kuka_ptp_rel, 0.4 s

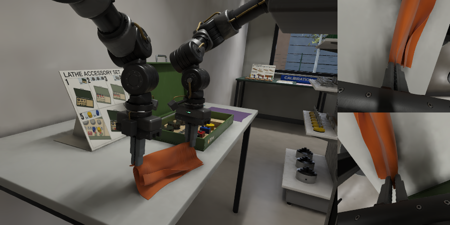R joints 63 13 -110 101 -69 -31 101, 352 -94 66, 0 0 -100, 97 -23 0, 9. L joints 72 18 -119 100 -58 -23 74, 401 146 77, 0 0 -100, -99 11 0, 3. Torso joints 945. Base. Camera 67 647 348, 44 -87 -23, -88 -46 7

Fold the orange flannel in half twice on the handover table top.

R: PTP_REL {A1 4.83, A2 -1.89, A3 -3.12, A4 5.54, A5 -0.41, A6 2.13, A7 8.38}
R: GRIP(4.7)
L: PTP_REL {A1 3.73, A2 1.33, A3 0.71, A4 5.50, A5 -2.55, A6 1.06, A7 -0.35}
L: GRIP(0.0)
